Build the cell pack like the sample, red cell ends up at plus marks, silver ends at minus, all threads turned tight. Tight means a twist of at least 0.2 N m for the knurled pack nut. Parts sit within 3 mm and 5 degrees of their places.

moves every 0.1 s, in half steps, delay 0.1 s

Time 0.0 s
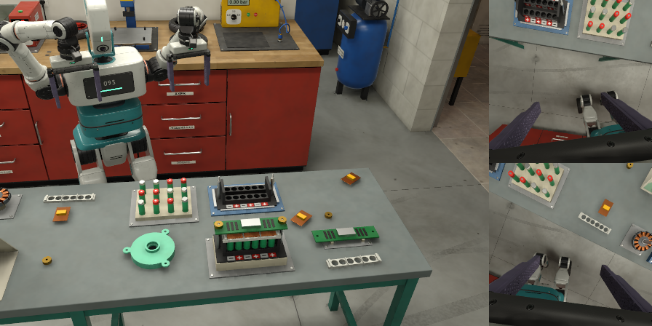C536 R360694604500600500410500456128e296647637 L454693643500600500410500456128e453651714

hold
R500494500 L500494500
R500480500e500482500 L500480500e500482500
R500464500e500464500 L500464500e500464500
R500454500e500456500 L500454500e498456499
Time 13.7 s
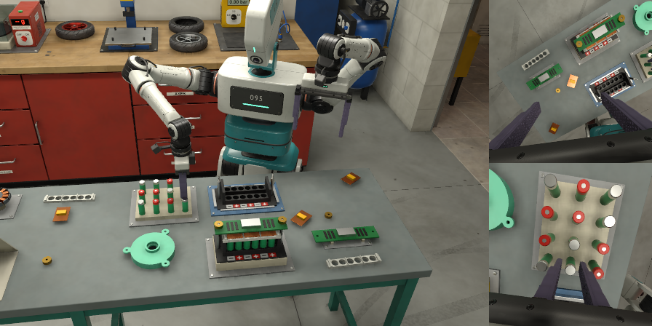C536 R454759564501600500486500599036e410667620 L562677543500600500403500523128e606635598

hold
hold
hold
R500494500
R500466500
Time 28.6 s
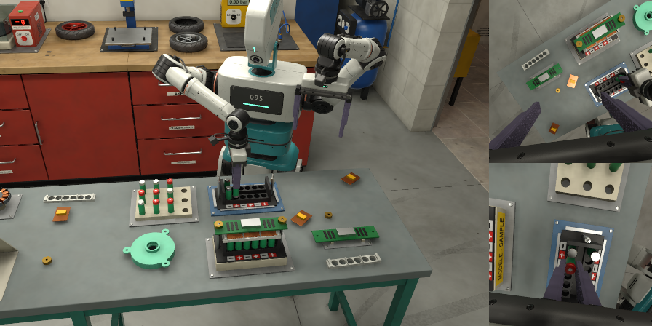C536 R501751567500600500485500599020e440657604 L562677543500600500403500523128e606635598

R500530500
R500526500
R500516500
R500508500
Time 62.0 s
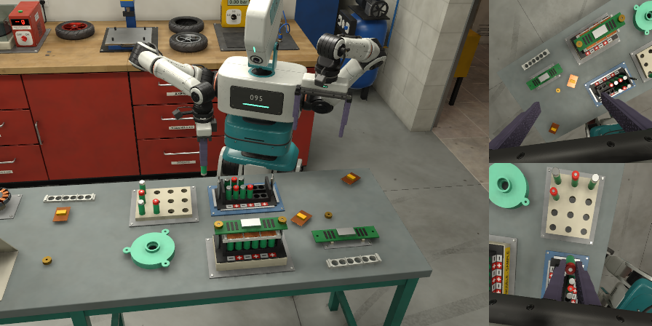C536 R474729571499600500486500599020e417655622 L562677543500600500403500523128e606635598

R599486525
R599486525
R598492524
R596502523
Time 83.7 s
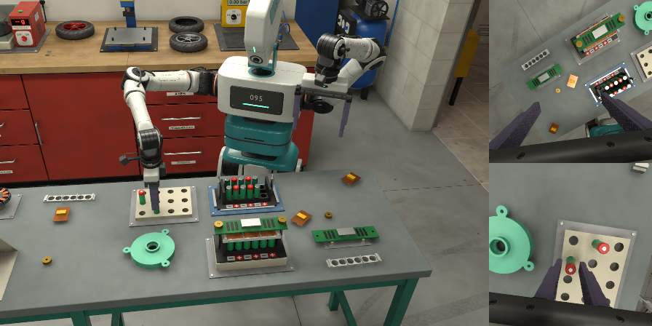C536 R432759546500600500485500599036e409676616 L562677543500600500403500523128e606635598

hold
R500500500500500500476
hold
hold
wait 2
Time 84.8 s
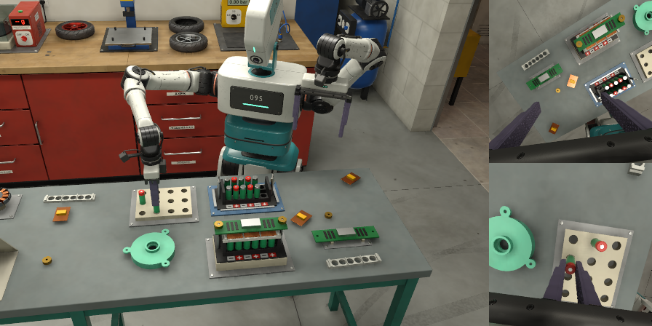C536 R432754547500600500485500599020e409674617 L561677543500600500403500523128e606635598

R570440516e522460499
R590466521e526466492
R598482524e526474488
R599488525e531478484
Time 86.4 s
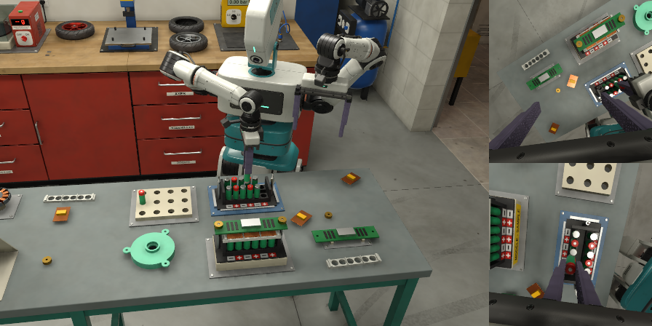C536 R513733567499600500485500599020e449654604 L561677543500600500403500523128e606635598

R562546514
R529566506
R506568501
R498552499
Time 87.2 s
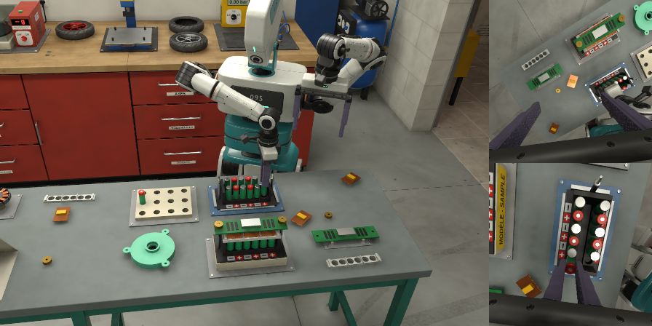C536 R527751571500600500485500599020e460661598 L562677543500600500403500523128e606635598

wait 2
R500504500
R500510500
R500520500
R500528500e507506497
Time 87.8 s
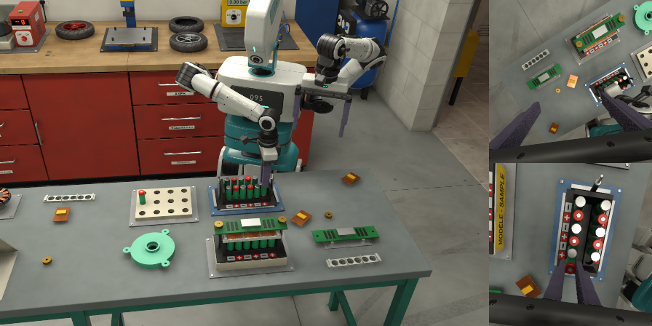C536 R527752571500600500485500599020e460661597 L562677543500600500403500523128e606635598

R500526500
R500516500
R500508500
hold
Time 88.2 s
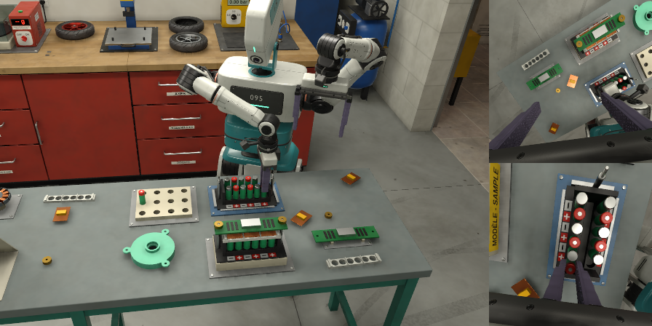C536 R527757571500600500485500599020e461663596 L562677543500600500403500523128e606635598

hold
R500502500500500500516 L500500500500500500460
L500500500500500500460
L500500500500500500460
hold
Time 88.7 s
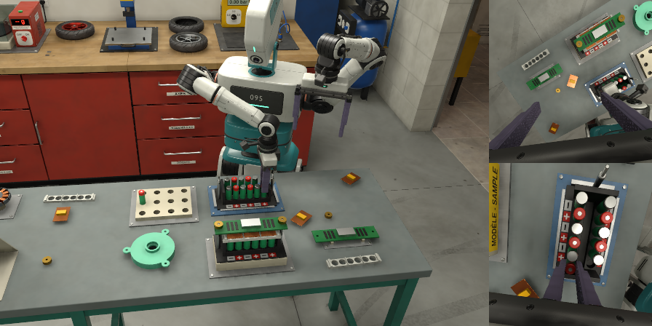C536 R527757571500600500485500599030e461663596 L562677543500600500403500523128e606635598

hold
L500500500500500500460
L500500500500500500460
L500500500500500500475
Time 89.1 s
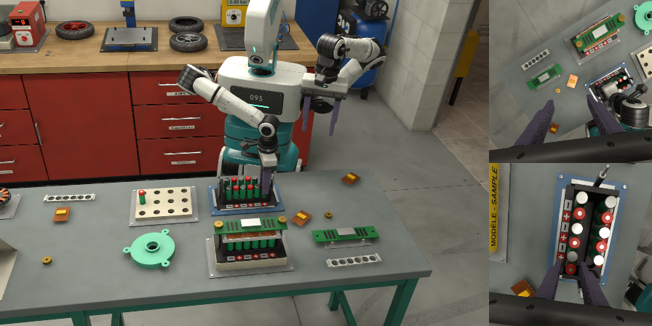C536 R527757571500600500485500599036e461663596 L562677543500600500403500523059e606635598

hold
hold
R498480499 L508512491500506500500
R494446499 L521534473500520500500e526532469
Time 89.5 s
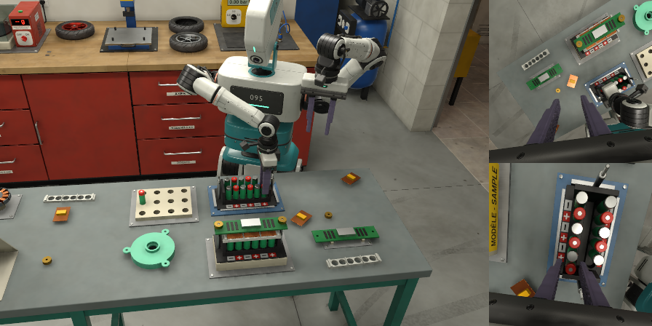C536 R527757571500600500485500599036e461663596 L562677543500600500403500524044e606635598

R474430496 L533554457500528500500e538552453
R443436494 L544566447500530500500
R414456492 L544570442500530500500
R397480489 L542570441500530500500
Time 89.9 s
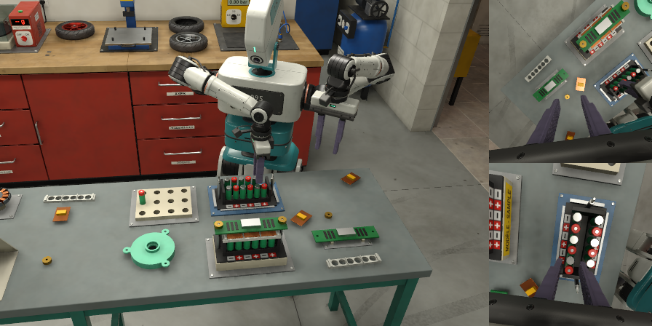C536 R518743569500600500485500599036e454657600 L570689533500600500410500543044e613644590

R391494488 L544570442500530500500
R392498489e419502533 L546572444498528499500
R392498489e426502537 L546570444498528499500
R392496489e430508539 L544570442498530499500
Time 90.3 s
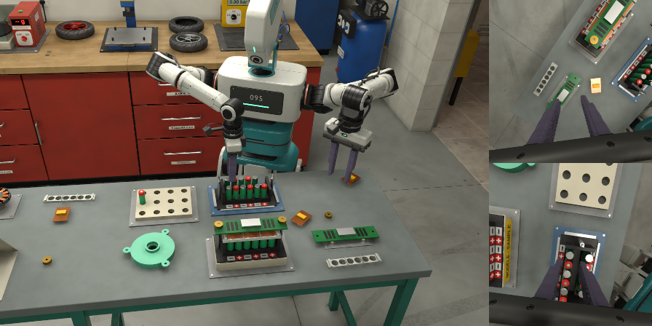C536 R494741567501600500485500599036e434657607 L580705520500600500422500562044e617654584

R391498488e432512539 L543574444498530499500
R390498489e436516541 L541576448499530502500
R392498489e443518540 L538580453499530502500
R392498489e450518540 L533584457498530499500
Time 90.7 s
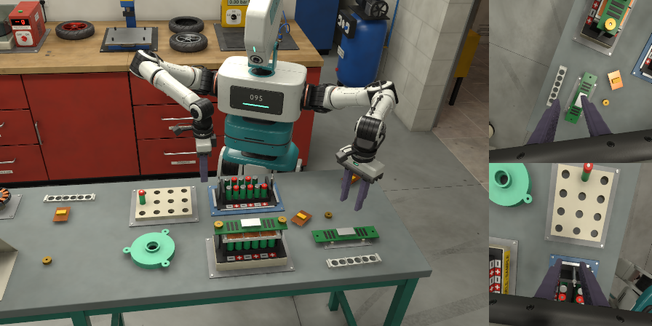C536 R469741564501600500485500599036e419660616 L589722508499600501439499579044e617663578

R391496488e453518539 L527588463498530499500
R391498488e458518538 L523592470498530499500e505552480
R392498489e466518533 L519596476498530499500e506552483
R392498489e470518531 L515598483498528499500e503546488
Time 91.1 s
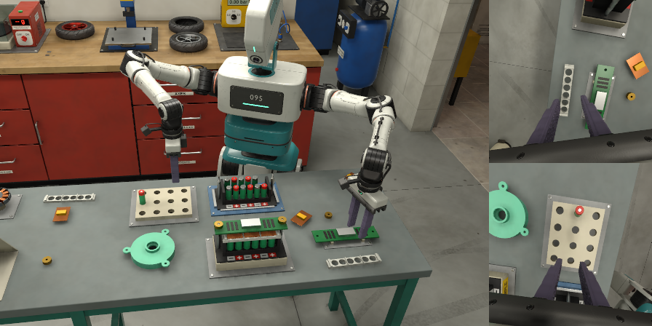C536 R445740561501600500485500599036e408664625 L595742501500600501459500591044e617673573

R394508490e474522524 L509588489498528499500e503538490
R400528488e478526517 L504574493499530502500e502532492
R419550491 L502550497499524502500
R450570493 L500524500
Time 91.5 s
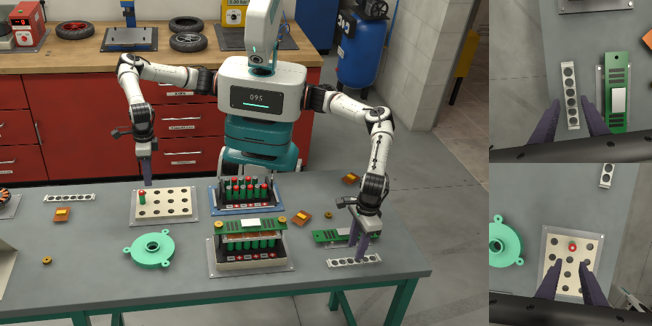C536 R422744559501600500485500599036e401669630 L597761499500600500480500598044e617682570

R477570495
R491556499 L500498500
R500534500
hold
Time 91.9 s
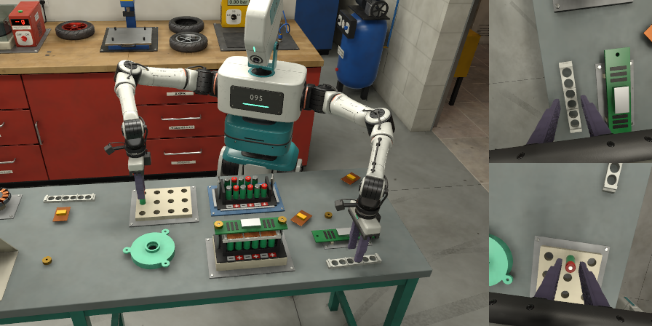C536 R417758558500600501485499599036e399676630 L597762499500600500482500598044e618684570

hold
hold
R500500500
R500500500500500500476
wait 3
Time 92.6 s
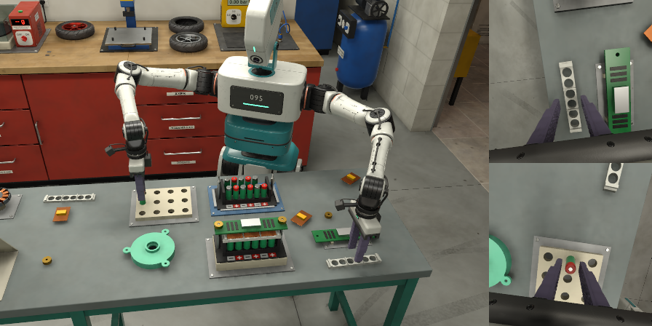C536 R417759558500600500485500599036e399676630 L597762499500600500482500598044e618683570

hold
hold
R500482500
R503450499
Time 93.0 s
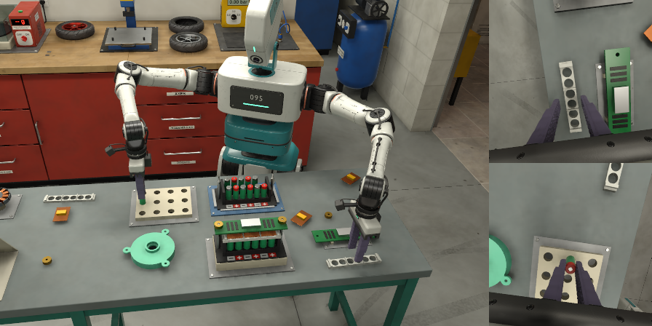C536 R417759558500600500485500599020e399676630 L597762499500600500482500598044e618683570

R511424502e508466510
R525410506
R548416510
R570434516
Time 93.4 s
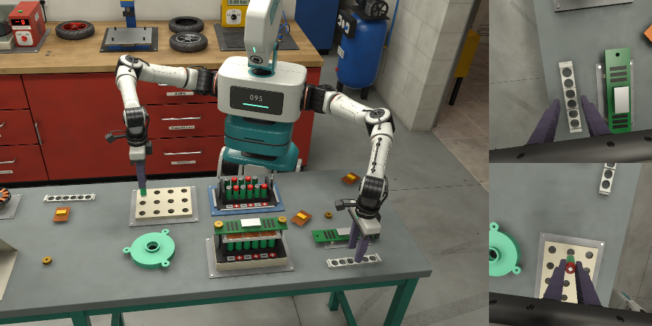C536 R420744559500600500485500599020e401670631 L597762499500600500482500598044e618684570

R586456519
R597474521e521470489
R600484523e525470485
R600488523e527474482
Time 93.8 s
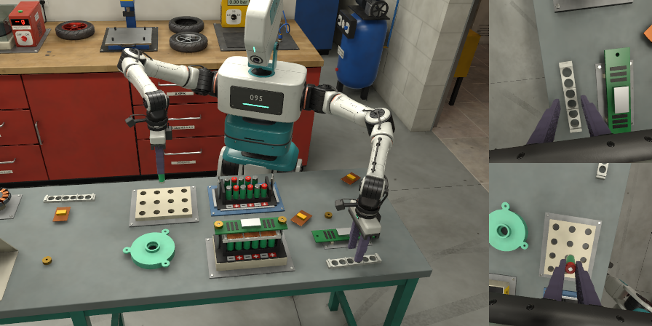C536 R438733563499600500485500599020e405663630 L597762499500600500482500598044e618683570

R600492523e532476477
R601490522e537474473
R601490522e541474471
R601490522e545474471
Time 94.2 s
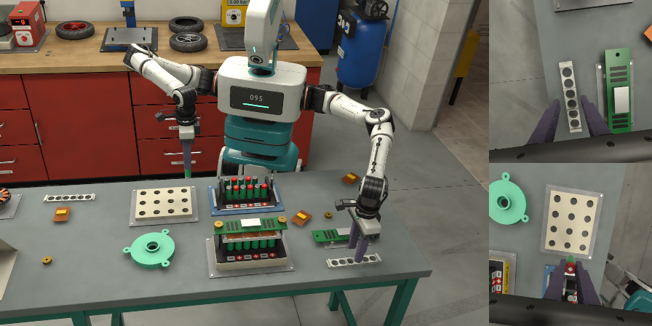C536 R461731568499600500485500599020e412657625 L597762499500600500482500598044e617683570

R600490523e552474473
R600490523
R600490523
R599490522
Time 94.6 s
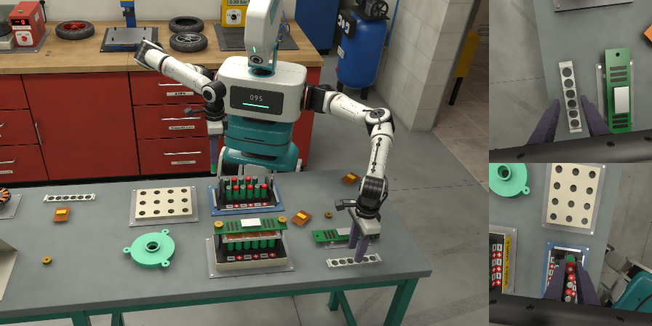C536 R484728573499600500485500599020e424651618 L597762499500600500482500598044e617684570

R601488522e571478475
R601488522e576478478
R600494523e577484481
R599504522e579490482
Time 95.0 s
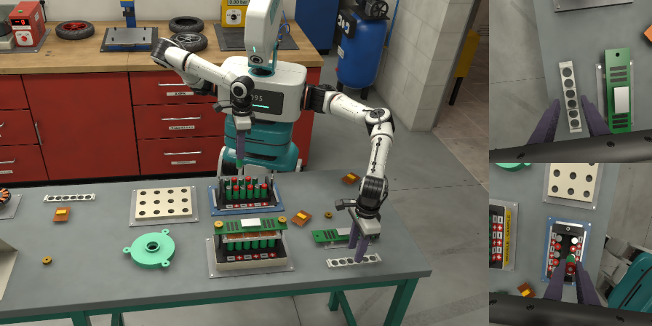C536 R506726579499600500485500599020e440646612 L597762499500600500482500598044e617683570

R583528517
R554564511
R527584505
R509586501
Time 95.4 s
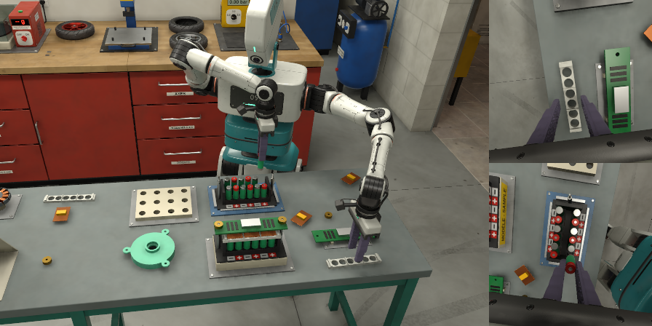C536 R524733583499600500485500599020e456647608 L597762499500600500482500598044e618684570

R502572501
R500552500
R498530499
R498512499
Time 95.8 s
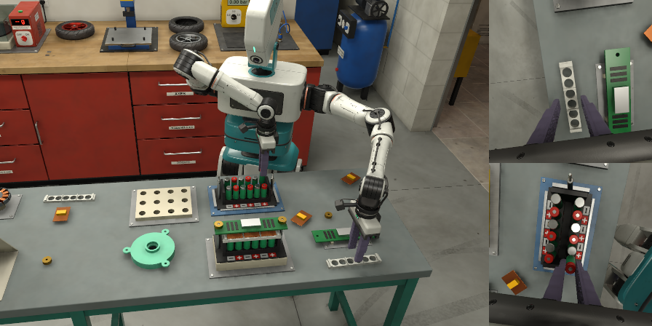C536 R525749583500600500485500599020e458653603 L597762499500600500482500598044e618684570

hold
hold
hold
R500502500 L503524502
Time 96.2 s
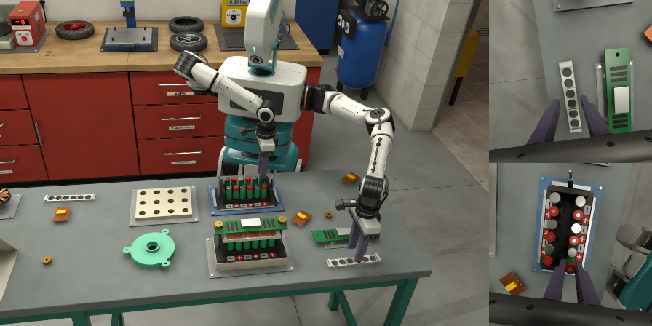C536 R525751583500600500485500599020e459653602 L597762499500600500482500598044e618684570

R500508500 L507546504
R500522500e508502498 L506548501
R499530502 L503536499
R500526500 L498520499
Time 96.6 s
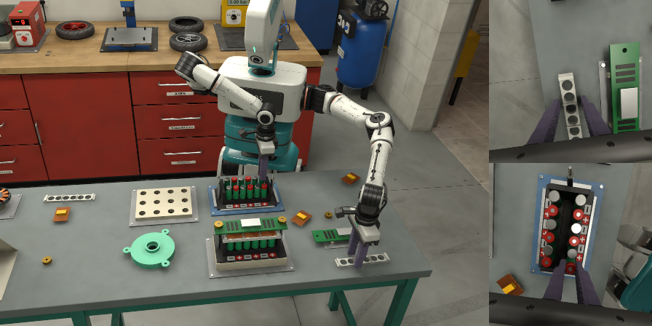C536 R525754583500600500485500599020e459654602 L598771499500600500482500598044e618687570

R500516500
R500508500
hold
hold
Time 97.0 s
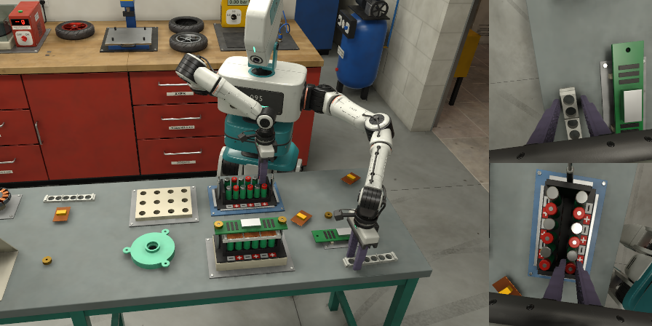C536 R525757583500600500485500599020e460655601 L598772499500600500482500598044e618688569

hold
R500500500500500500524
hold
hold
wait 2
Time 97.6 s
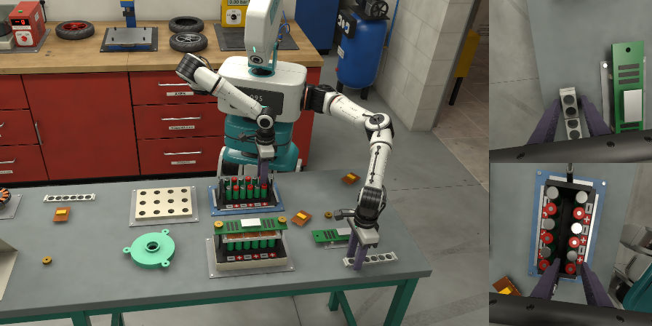C536 R525757583500600500485500599044e460655601 L598772499500600500482500598044e618688569

hold
R498482499 L504486500
R496450500 L509464501
R482428499 L527456505
R457424497 L558470509e526484518
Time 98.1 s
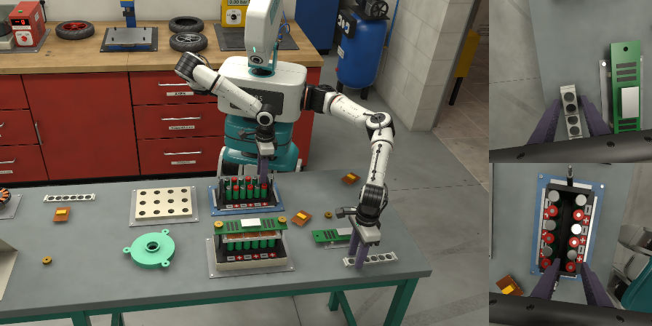C536 R525752583500600500485500599044e459653602 L599769499500600500482500598044e619687570

R429442494 L567494510
R409470492e420488531 L547522507
R398494490e418498532 L525536506501498498500
R397504489 L511534502
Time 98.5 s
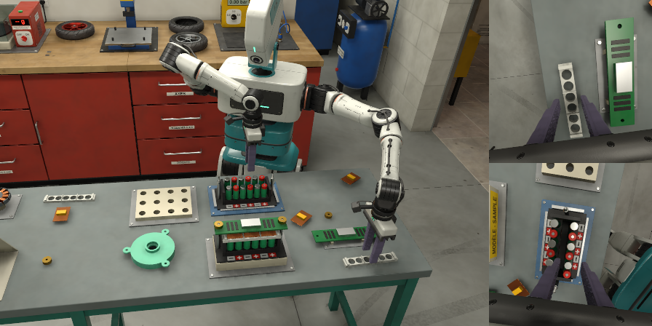C536 R510740582500600500485500599044e444649609 L611767501499600500482500598044e624686574

R396506491502502501500 L503524499
R395506493 L498510499
R396508491e429516544
R396508491499500502500
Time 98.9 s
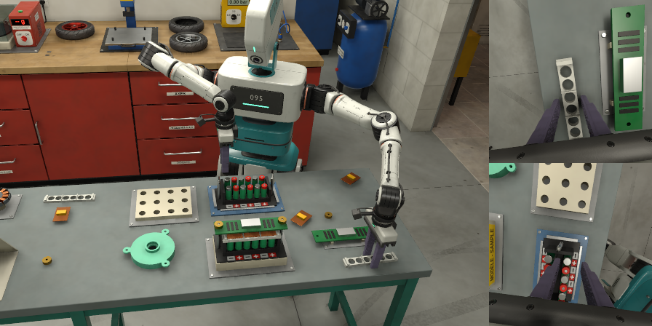C536 R487740579501600500486500599044e424652617 L612772501500600500481500598044e624688573

R396506491
R397504489499502502500
R397506489
R396506491e456524546
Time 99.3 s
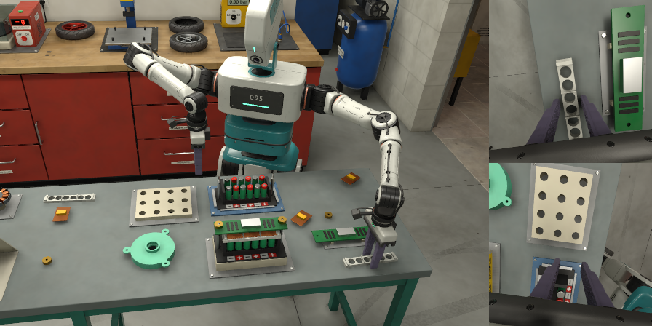C536 R464742577501600500487501599044e410658628 L612772501500600500481500598044e624688573

R396506491e463524543
R397506489e463536538
R397508489e463546534
R396506491e471538532
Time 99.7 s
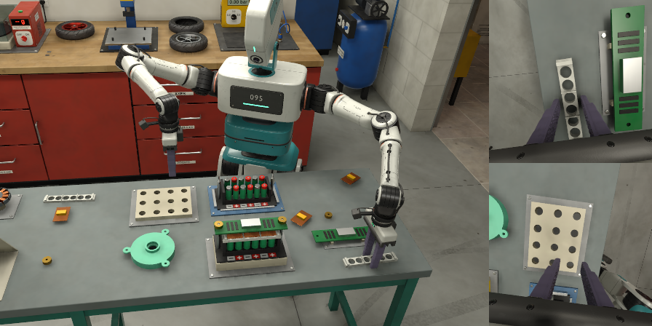C536 R440743575501600500487500599044e400665638 L612772501500600500481500598044e624688573

R396506491501502503500e480526530
R397506489e482530522
R397506489e482534517
R394506490e487526513
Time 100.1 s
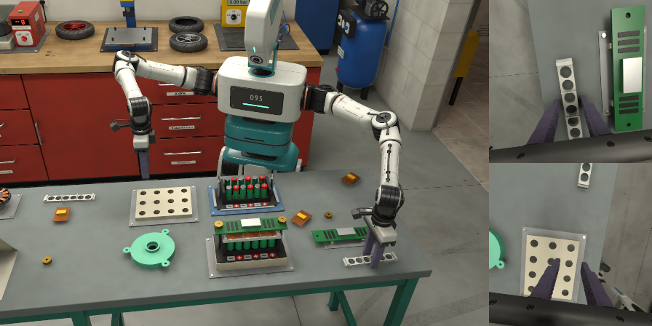C536 R417745573500600500488500599044e394673644 L612772501500600500481500598044e624688573

R396506491499502502500e493516508
R397506489e498508499
R397506489
R397506489
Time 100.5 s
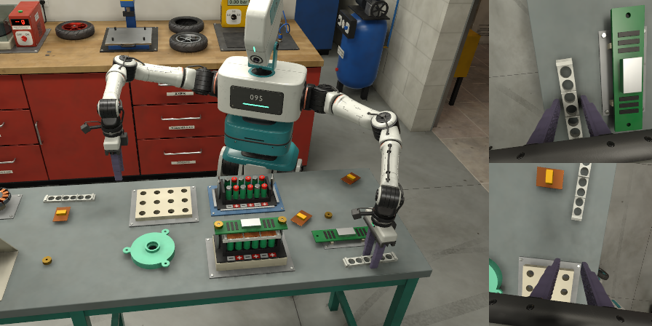C536 R394746570500600500489500599044e392678646 L612772501500600500481500598044e624688573

R397506489
R397508489
R402520488499502502500
R414542488
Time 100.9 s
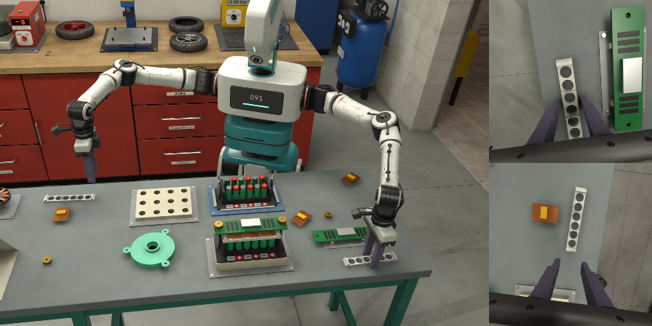C536 R370748568501600500489500599044e393680640 L612772501500600500481500598044e624688573

R436560490
R466564494
R487548494
R498522496
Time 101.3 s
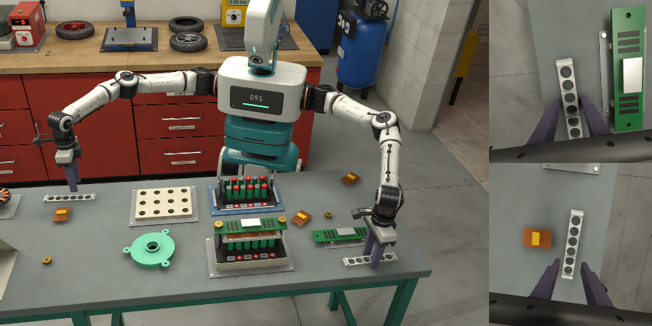C536 R356759567501600500490500599044e396687630 L612772501500600500481500598044e624688573

hold
hold
L500500500500500500477
R500500500
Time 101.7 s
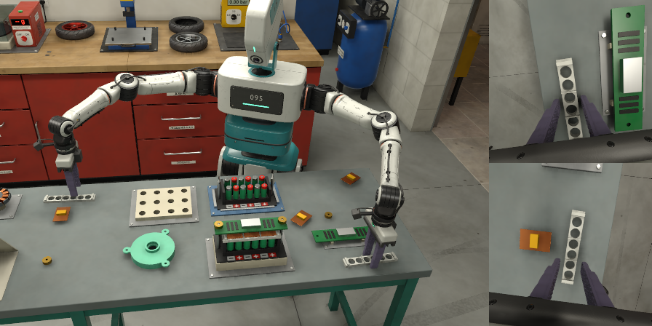C536 R356762567500600500489500599044e396689630 L612772501500600500481500598044e624688573

hold
hold
hold
hold
L500496500
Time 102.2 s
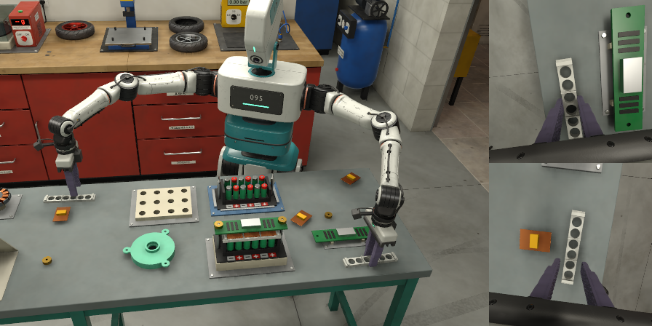C536 R356762567500600500490500599044e396688630 L612772501500600500481500598029e624688573

L499468502
L492438505
L475424518500502500500
L453428532
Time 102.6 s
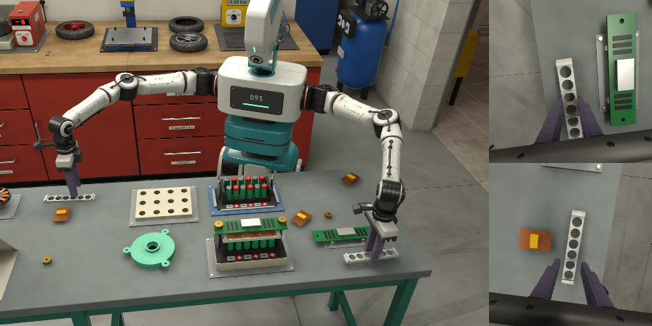C536 R356762567500600500490500599044e396688630 L611765501500600500481500598029e625685574

L435450545e514464520
L423474554e510472515
L417488557e505482510
L414494558502502501500e500486504
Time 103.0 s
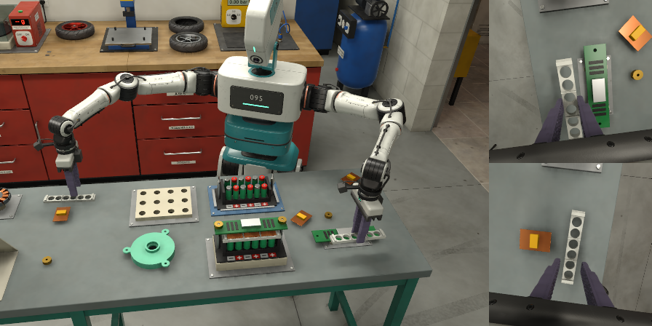C536 R356762567500600500490500599044e396688630 L598754511501600499482501598029e629678579

L414496558e495486501
L414494558e489484498
L417494557e484486492
L417494557502502501500e478484489
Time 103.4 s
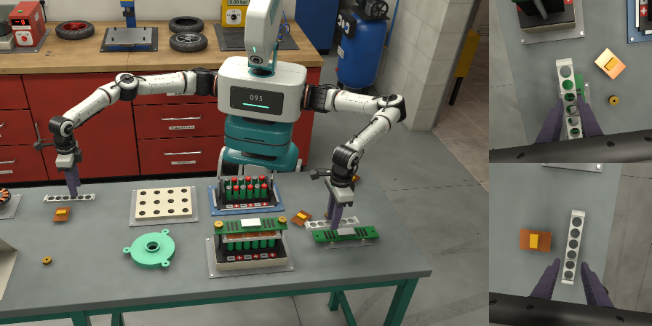C536 R356762567500600500490500599044e396689630 L578752523501600499483501598029e627674579

L415494556e472482488
L415496556e466480487
L414496558e461480483
L415494559e456480483
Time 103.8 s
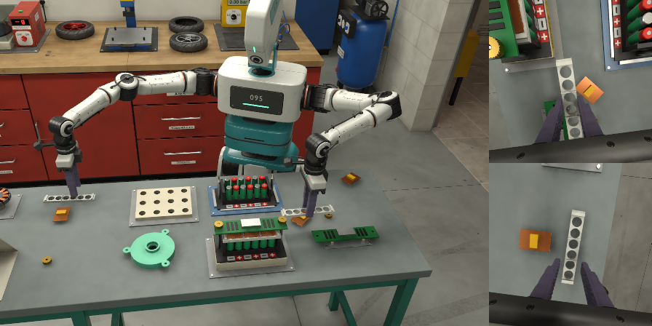C536 R356762567500600500490500599044e396689630 L560751536501600500483501599029e621670576

L417494557502502501500e449480483
L415494556e445480483
L415494556e439480484
L417496557e436482487
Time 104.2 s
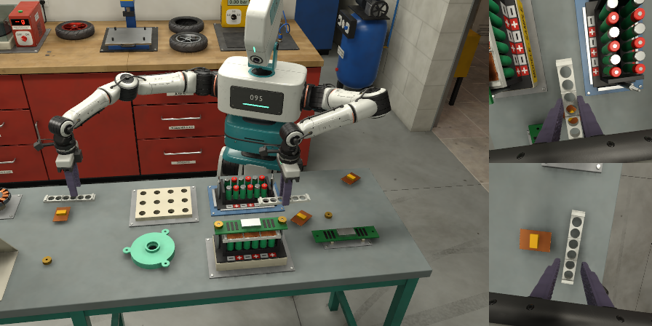C536 R356762567500600500490500599044e396688630 L540750548501600500484500599029e609666572

L417494557e432484489
L418494555499502502500e428484492
L425496551e432486496
L435498545502502501500e440492499
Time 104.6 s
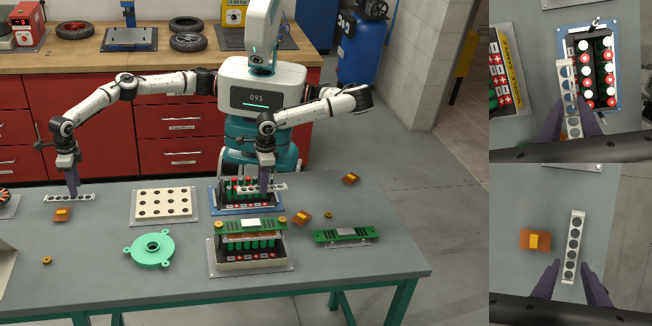C536 R356762567500600500490500599044e396688630 L522749561501600499485501599029e593661570

L455506529
L475514515
L490512505
hold
